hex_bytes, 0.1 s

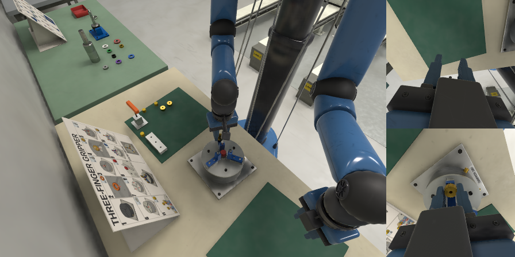R 72 634 412, 1 100 0, 98 -1 21, 25. L 246 540 90, 0 100 0, -26 0 97, 35. Base. Camera 763, -4 82 57, 100 5 0

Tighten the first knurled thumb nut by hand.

80080080080280A820942800800800800800800A1E800800800
